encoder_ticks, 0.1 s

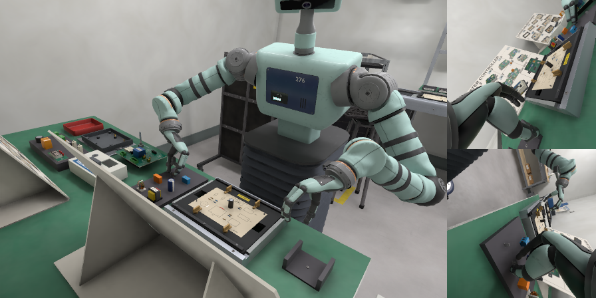R joints 43 52 -31 113 89 -72 -30, 517 -140 25, 44 1 -90, -2 100 0, 4, tips 12 27 104, 13 51 105, 5 37 62. L joints 13 43 0 133 57 -72 25, 490 245 65, 42 -5 -91, -80 45 -40, 52, tips 13 -7 105, 17 -71 105, 3 -71 105. Torso joints 176. Camera 972 413 448, -70 -56 -43, -65 76 7
2542,2635,1696,3329,3064,1233,1708,4,12,27,104,13,51,105,5,37,62,2198,2536,2048,3557,2691,1232,2331,52,13,-7,105,17,-71,105,3,-71,105,176

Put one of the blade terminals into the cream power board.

2542,2635,1696,3329,3063,1233,1708,3,12,29,104,13,49,105,5,36,62,2198,2536,2048,3557,2691,1232,2331,52,13,-7,105,17,-72,105,3,-72,105,176
